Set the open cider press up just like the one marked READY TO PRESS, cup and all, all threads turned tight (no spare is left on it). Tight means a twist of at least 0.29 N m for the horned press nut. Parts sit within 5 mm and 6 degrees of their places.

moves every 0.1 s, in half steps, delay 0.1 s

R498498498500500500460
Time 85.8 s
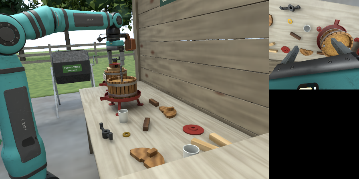C515 R473530507500600500436500577110

R508504499500502500460
R522514502500502500460
R552536507500506500500
R583560511500512500500
R609580513500518500500
R625590516500524500460
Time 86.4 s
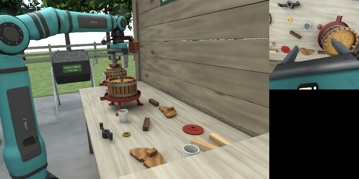C515 R482537509499600500440500580089

R629594517500528498470
R631594517500530498500
R631596517500530498500
R631594517500530498500
R631596517500530498500
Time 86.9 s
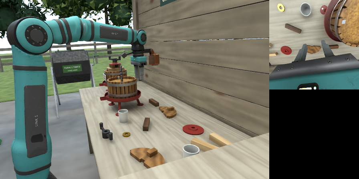C515 R510558513499600500457500590048

R631596517500530498500
R629598517500528498500
R627598518500526498500
R621598517500520498500
R611598516500512498500
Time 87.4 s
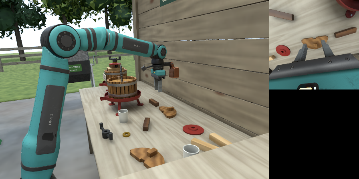C515 R538579516500600500477500597048

R587586511500506498500
R559564509
R532538504
hold
hold
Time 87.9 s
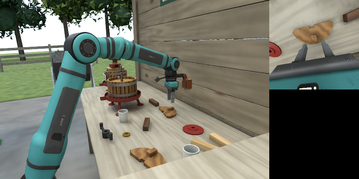C515 R553594518500600500481500598048

R498498500500500500500
R498498500
hold
hold
hold
R498496500
R498494500
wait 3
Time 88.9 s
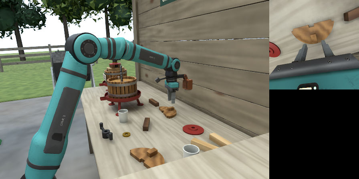C515 R554594518500600500481500598048

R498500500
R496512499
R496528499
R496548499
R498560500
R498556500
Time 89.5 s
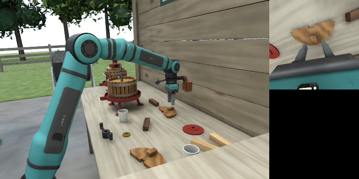C515 R553600519500600500481500598048

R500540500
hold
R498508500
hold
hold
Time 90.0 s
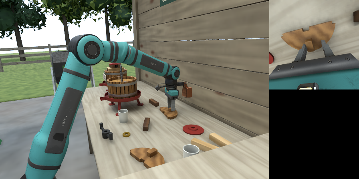C515 R553607518500600500481500598048

hold
R498484500
R498468500
R499442494
R502428488
R503434480500498500500
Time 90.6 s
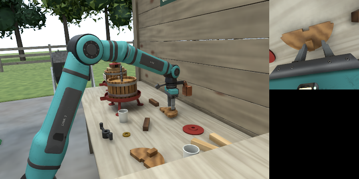C515 R553602518500600500481500598048

R503454480
R501478484
hold
R499496496
hold
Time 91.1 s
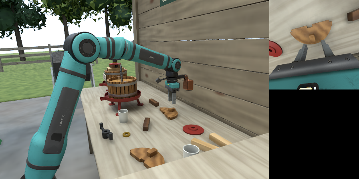C515 R554594515500600500480500598048

hold
R501512494
R501528492
R502550490500498500500
R499560494
R499554496
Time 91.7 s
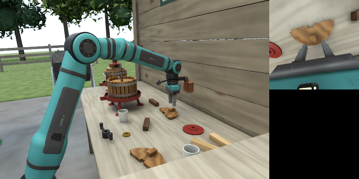C515 R554600514500600500480500598048

R498540498
R498520500
hold
R498500500
hold
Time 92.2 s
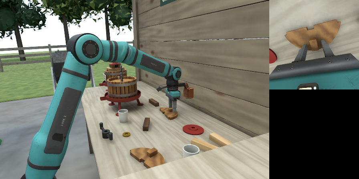C515 R554607514500600500479500598048

hold
R498496500500500500460
R498496500500500500460
R498498500500500500460
R498498498500500500478
hold
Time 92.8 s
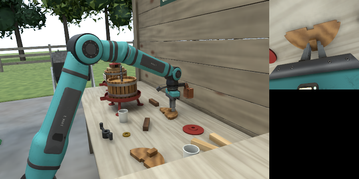C515 R554607514500600500479500598021

hold
R498488500
R498472500
R493442507
R480408519
R467382535
R453372549
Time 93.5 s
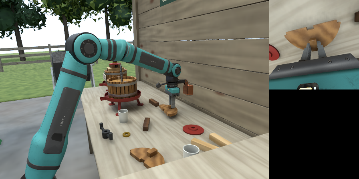C515 R553597515500600500479500598021

R445372559
R438376564
R435378568
R431380569502498500500
R429382571
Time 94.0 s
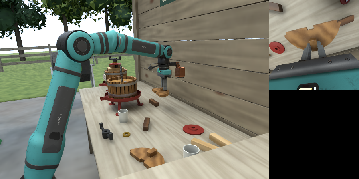C515 R541571529500600499479501598021

R425386570
R416396570500496500500
R404408570500494500500
R388428568500490500500
R377452563500488502500
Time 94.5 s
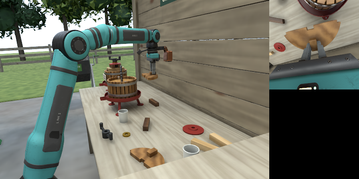C515 R523549544501600500476500597021

R370478556500486502500
R374502549500488502500
R392516536502490500500
R423520523502492500500
R456518510
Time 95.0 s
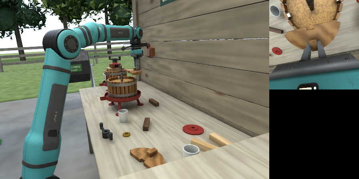C515 R498547556501600500468501595021

R479510504
hold
hold
hold
R501496496
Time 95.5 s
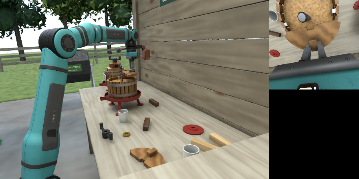C515 R494549557500600500466500594021

hold
hold
R501496496
R503496494
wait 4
R493498495
R485502493
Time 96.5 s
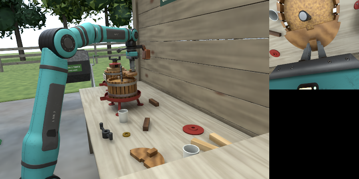C515 R494549557500600500466500594021

R475508490
R472514489500498500500
R475524490
R483530493
R491536494
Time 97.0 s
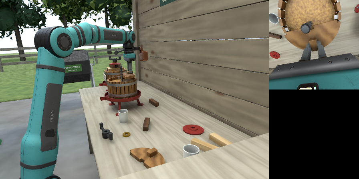C515 R489553555501600500466500594021

R497534495
R499526496
R499518496
hold
hold
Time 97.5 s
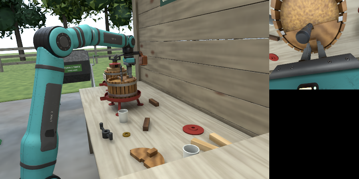C515 R489559555500600500466500594021

hold
R500496498500500500527
hold
R500498498
hold
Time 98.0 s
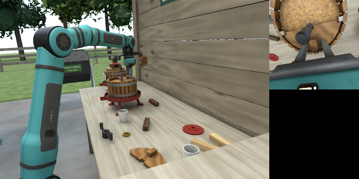C515 R489559555500600500466500594048

R500496498
R501478496
R502458490
R507436463500498500500
R515426429500496500500
R522444390502494500500
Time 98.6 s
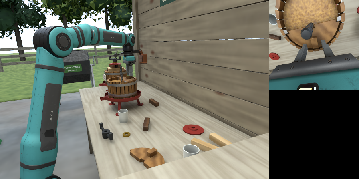C515 R490553552500600500465500594048

R526474364500492500500
R527508348500492500500
R527528346500490500500
R525540346500490500500
R525544348500490500500
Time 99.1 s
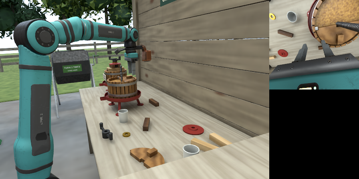C515 R495551523500600501460499591048

R523546348498488500500
R523546348498488500500
R523548350498488500500
R525548350498490498500
R525548350500490498500
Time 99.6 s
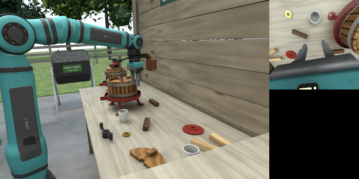C515 R500561491499600500452499588048

R523548350500488498500
R523548350498488500500
R523548350498490500500
R525548350498490500500
R525550350498490500500
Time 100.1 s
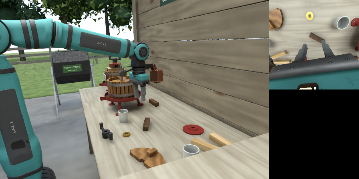C515 R505572459500600501445499584048

R525550350498492498500
R523550350498492498500
R522552352
R522554354498494500500
R522556362
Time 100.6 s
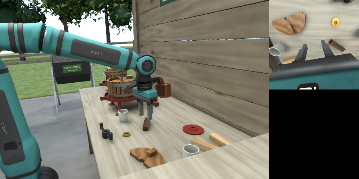C515 R509583428500600501441499580048

R520556374
R517546404
R510534435
R506518467
hold
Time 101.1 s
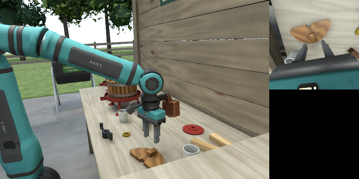C515 R513594405500600501439499580048

hold
hold
R498498500
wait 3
R498498502
R495498503
hold
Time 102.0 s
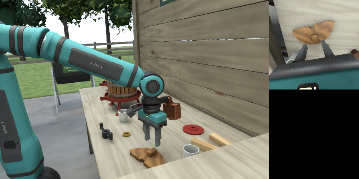C515 R513594405500600500439500580048

hold
hold
R500512502
R500528502
R500550502
R500560502
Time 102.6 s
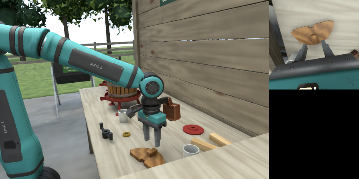C515 R513597405500600500439500580048

R500552500
R498538500
R498520500
hold
hold
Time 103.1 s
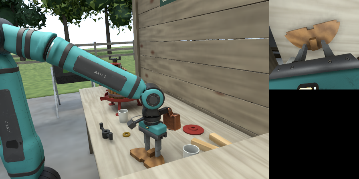C515 R513607406500600500439500580048

hold
R498498500500500500460
R498498500500500500460
R498498500500500500460
hold
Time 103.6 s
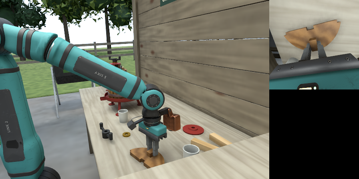C515 R513607406500600500439500580021

R498494500
R498480502500498500500
R495458507500494500500
R482430531500478498500
R467408559500458500500
R452400587500440500500
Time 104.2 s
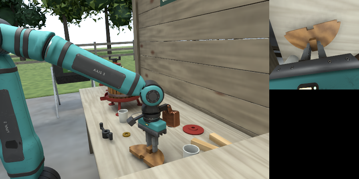C515 R512600408500600500434500575021

R443406604500430500500
R439416613500424500500
R436424619502418500500
R436428619502414502500
R436430619502412502500
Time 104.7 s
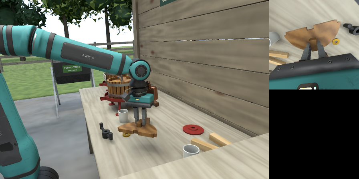C515 R500581431501600499405501531021

R437432617502410502500
R439434615502410500500
R439436615502408500500
R439436615502406500500
R439436615500406502500
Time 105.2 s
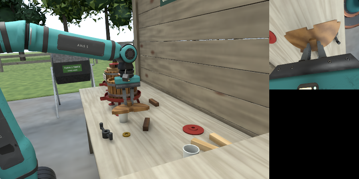C515 R488568456501600500406501465021

R439438615500406502500
R439438615500406502500
R439438617502406502500
R438440619502408502500
R438442621502410500500
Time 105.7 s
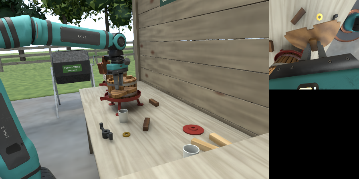C515 R475555480500600500450500413021

R437450627500414500500
R436456631500416500500
R437468637500420502500
R440476644500426502500
R445486649502436502500
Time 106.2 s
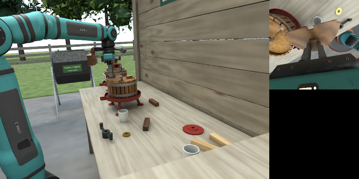C515 R463545508500600500510500401021

R453496652502448500500
R476508648
R499518634502490500500
R517522600500504500500
R523520565500508500500
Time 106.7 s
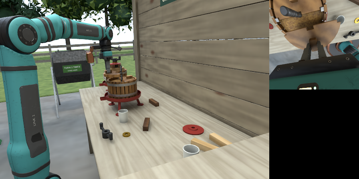C515 R457546539500600500537500407021

R519512530
hold
hold
hold
hold
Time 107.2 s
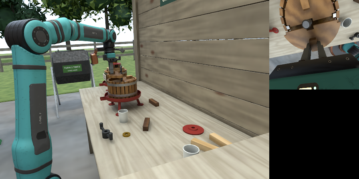C515 R460549545500600500534500406021

hold
hold
R501498496
hold
hold
R501496496
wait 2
R504502499
R510510500
R512524500
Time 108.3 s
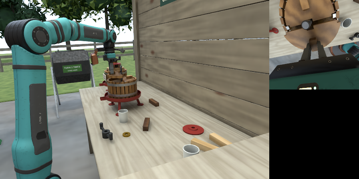C515 R460549544500600500534500406021

R510534500
R506540499
R502538498
R500532498
R500520498
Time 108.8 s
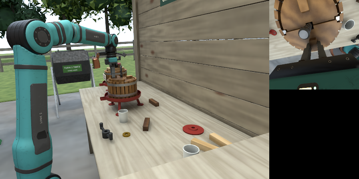C515 R462557545500600499534500406021

R500508498
R500502498
hold
hold
hold
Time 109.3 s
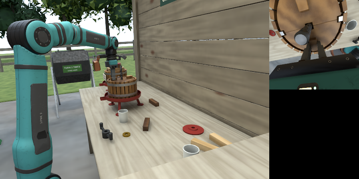C515 R462560545500600500534500406021

R498498498500500500527
hold
hold
hold
R501486496
R501470496
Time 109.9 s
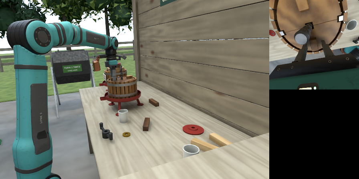C515 R462560545500600500534500406048

R510446477502504500500
R526428448502514500500
R550432413500524500500
R574460389500532500500
R594494381500536500500
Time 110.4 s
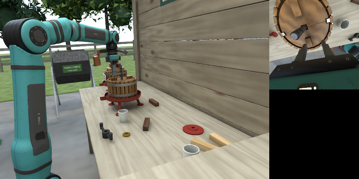C515 R467548536500600500525500403048

R606518381500540500500
R612530384500542500500
R613538388498544500500
R615540388498546498500
R615542390498548498500
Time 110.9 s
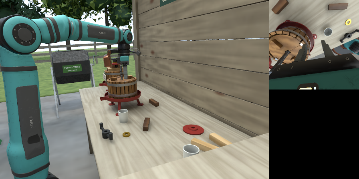C515 R489553511499600500496500400048

R615542390498548498500
R615542390500550498500
R617544391500550498500
R617544391500550500500
R617544393498550500500
